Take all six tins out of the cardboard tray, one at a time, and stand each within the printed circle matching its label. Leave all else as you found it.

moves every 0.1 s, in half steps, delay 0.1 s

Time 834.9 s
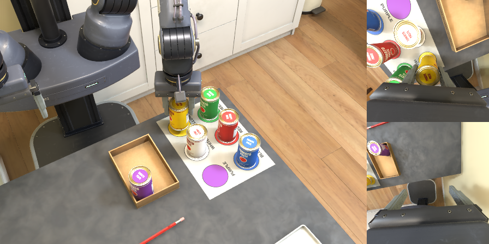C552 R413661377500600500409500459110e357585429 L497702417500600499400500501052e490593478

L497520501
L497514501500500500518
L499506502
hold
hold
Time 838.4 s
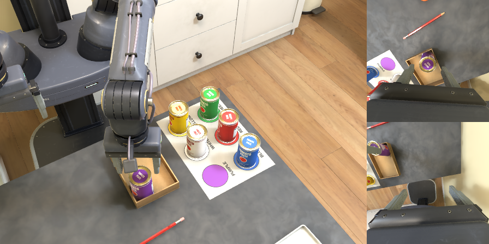C552 R413661377500600500409500459110e357585429 L475690366500600500400500501070e479609442

hold
L499518502500498500500
L499538502
L501552503
L499558504
L499552504
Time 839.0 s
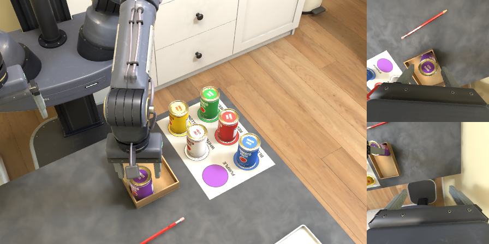C552 R413661377500600500409500459110e357585429 L475697366500600500400500500070e480611440

L499538502
L501520503500500500500
hold
hold
L500498500500500500470
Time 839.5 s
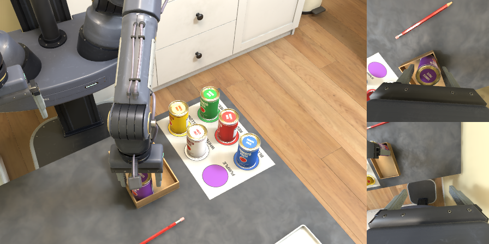C552 R413661377500600500409500459110e357585429 L475705367500600500400500500070e480614438

hold
L499500502
hold
hold
hold
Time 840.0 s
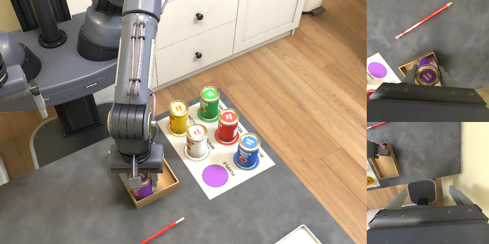C552 R413661377500600500409500459110e357585429 L475705367500600500400500500052e480614438

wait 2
L499474502
L501446503
L506416502
L517408506
L552428516
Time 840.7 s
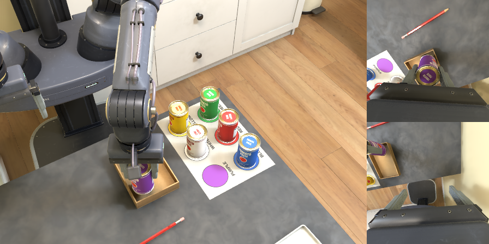C552 R413661377500600500409500459110e357585429 L476693367500600500400500500052e480610440

L584462525
L606488531
L610496532
L606504531
L606510531
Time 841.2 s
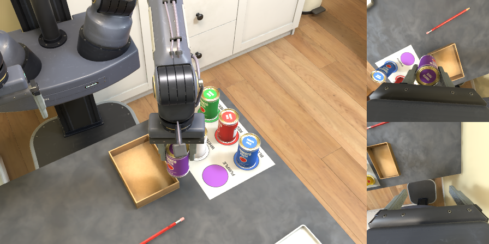C552 R413661377500600500409500459110e357585429 L499686373499600500400499501052e488608448

L596530527
L579546523
L548552515e530528498
L521542507
L503524503
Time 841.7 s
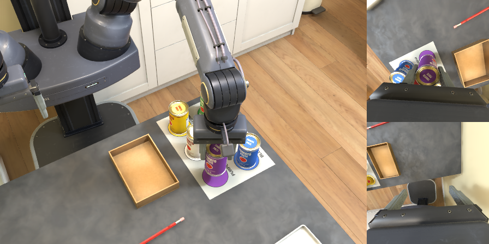C552 R413661377500600500409500459110e357585429 L519697379499600501400499500052e497613450

hold
hold
L499496502
L499498502
L499508502
L497520501
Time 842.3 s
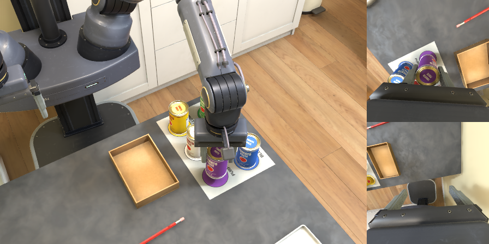C552 R413661377500600500409500459110e357585429 L520699379500600500400500500052e498614450

L497526501
L499524504
L499518504
L499512502500500500518
L498506499
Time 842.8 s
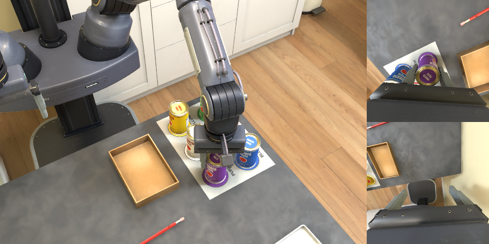C552 R413661377500600500409500459110e357585429 L519705379500600500400500500052e499616449

hold
L497498501
hold
hold
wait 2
L499474502
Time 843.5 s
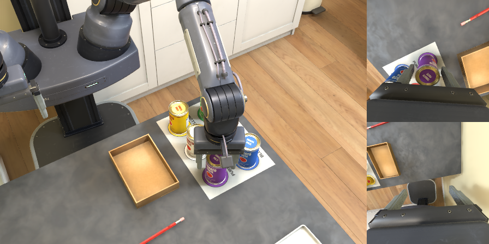C552 R413661377500600500409500459110e357585429 L519706379500600501400500500070e499617448

L499446502
L496416505
L493404514
L483402536
L473412558
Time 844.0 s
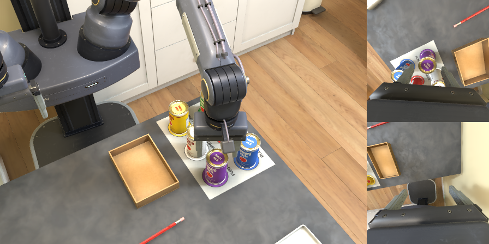C552 R413661377500600500409500459110e357585429 L519691380500600500400500500070e497611452

L466430573501500498500
L465444575
L471462564500500500500
L480478544
L489490524
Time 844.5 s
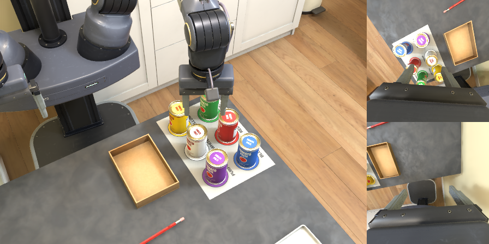C552 R413661377500600500409500459110e357585429 L511674396501600500400501500070e492596470

L494496511
hold
hold
hold
hold
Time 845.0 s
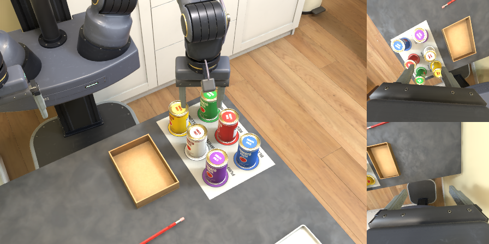C552 R413661377500600500409500459110e357585429 L510673399500600500400500500070e491595473

hold
hold
hold
hold
hold
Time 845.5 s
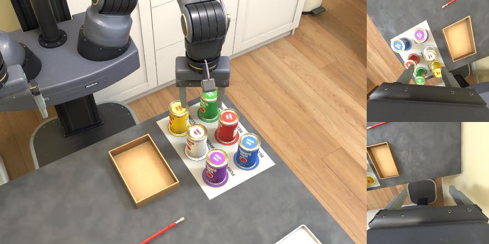C552 R413661377500600500409500459110e357585429 L510673399500600500400500500070e491595473

done
